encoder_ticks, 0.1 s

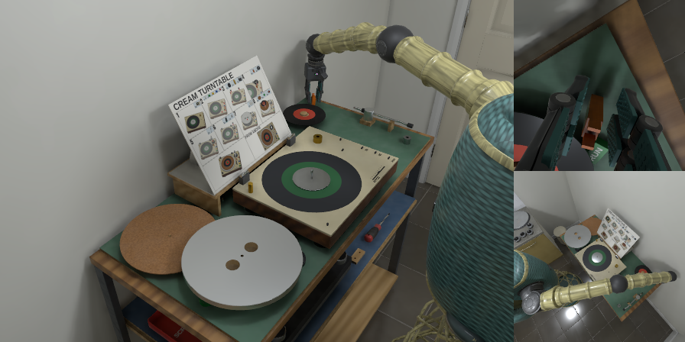R joints 100 26 -8 34 4 -66 18, 934 -665 52, 0 1 -100, -73 -69 0, 31. Torso joints 718. Base. Camera 19 947 1042, 48 -64 -60, -80 -60 -1
3186,2343,1961,2430,2092,1300,2256,31,718,0,0,2048

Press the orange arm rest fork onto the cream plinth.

3185,2343,1961,2428,2092,1299,2256,31,718,0,0,2048
